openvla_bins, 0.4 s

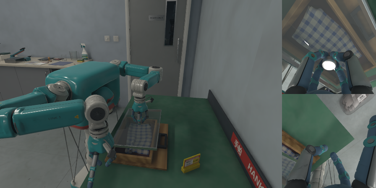R -131 241 545, 1 92 38, -98 -6 17, 12, tips 0 -13 123, 96 0 109, 0 13 123, -94 0 110. L -6 154 889, 0 92 40, 99 4 -11, 15, tips 0 12 122, 11 0 122, 0 -16 123, -17 0 123. Base. Camera 604, 0 -92 -39

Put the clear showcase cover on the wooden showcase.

128 128 128 128 128 128 25 128 128 128 128 128 128 128 128 128 128 128 128 117 143 123 128 128 128 0 128 128 128 128 128 128 128 128 128 128 128 128 128 128 128
